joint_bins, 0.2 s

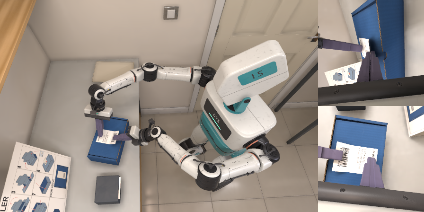R joints 94 31 -79 46 -81 83 -39, 677 -240 933, 24 34 -91, 81 -58 0, 0. L joints 107 -1 -113 84 -137 40 -5, 609 -182 934, 71 -49 -50, -40 31 -86, 0. Torso joints 258. Base. Camera 611 316 2005, -23 -46 -86, -90 43 1

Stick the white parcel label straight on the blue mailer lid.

127 128 128 128 128 127 128 0 128 128 128 128 128 128 128 0 128 128 128 128
